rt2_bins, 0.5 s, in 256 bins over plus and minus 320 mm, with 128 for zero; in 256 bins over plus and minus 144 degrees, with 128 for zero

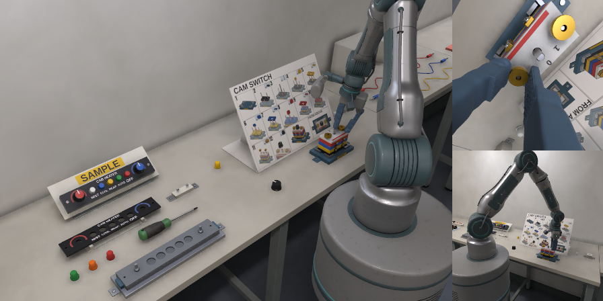R 454 -249 91, 10 8 -99, 83 55 13, 23. Base. Camera -475 775 956, 69 -42 -59, -52 -86 0

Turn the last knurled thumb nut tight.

0 129 127 128 128 128 109 213 128 128 128
